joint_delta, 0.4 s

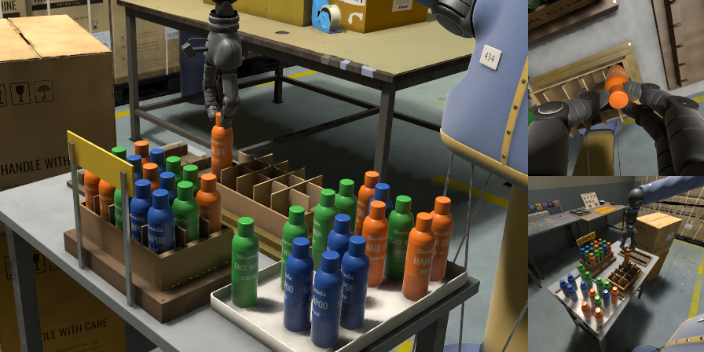R joints 131 35 -127 113 -68 26 -102, 708 -218 221, -1 -2 -100, -13 -99 2, 16, tips 0 -20 176, 15 19 178, -15 18 178. Torso joints 606. Base. Camera 1288 1063 706, -43 -81 -40, -89 46 3

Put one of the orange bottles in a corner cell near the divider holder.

R469502491509523462512485t500509497i500493498m500493497 B500500500
